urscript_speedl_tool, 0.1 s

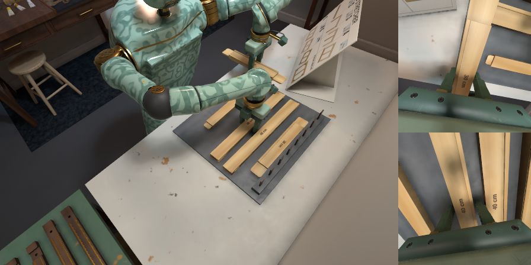R 137 667 486, 0 100 -1, 71 0 -70, 50. L 183 591 730, -1 100 0, -70 0 -71, 40. Base. Camera 688, -6 82 57, 100 7 0

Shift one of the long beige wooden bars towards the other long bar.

speedl(in_tool([-0.001, 0.008, -0.111, 0.00, 0.00, 0.00]), a=5) # right
rq_move(128) # right
speedl(in_tool([-0.096, 0.047, 0.164, 0.00, 0.00, 0.00]), a=5) # left
rq_move(187) # left
set_base([0.000, 0.000, 0.00])
